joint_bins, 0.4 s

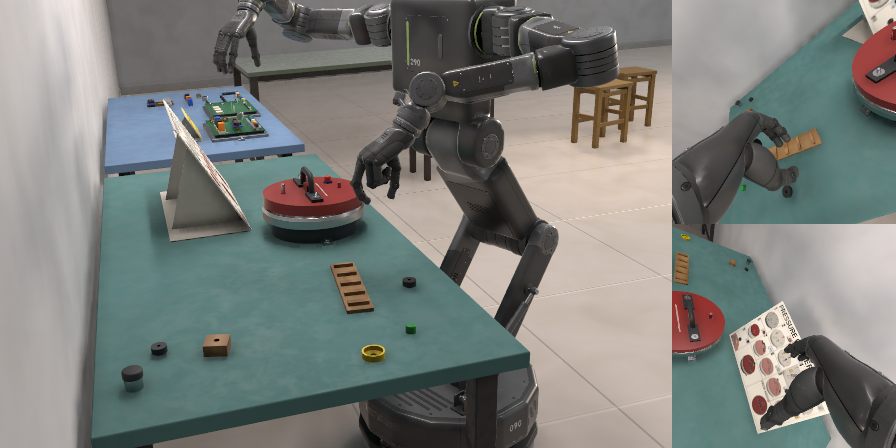R joints 72 83 -46 119 91 -78 16, 393 -346 358, 0 0 -100, 94 34 0, 96, tips 15 -12 123, 21 106 124, 4 106 125, -13 107 122, -28 104 102. L joints 84 68 -97 115 60 -48 39, 462 263 161, 0 0 -100, -95 32 0, 39, tips 15 -20 124, 24 -74 126, 6 -74 125, -10 -40 66, -21 -39 60. Torso joints 351. Base. Camera 1365 1342 609, -56 -76 -34, -79 61 -5

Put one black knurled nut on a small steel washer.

128 128 128 128 128 128 128 255 128 128 128 128 128 128 128 128 128 128 128 128 128 128 128 112 139 118 100 107 150 149 103 128 128 128 128 128 128 128 128 128 128 128 128 128 128 128 127 128 128 128
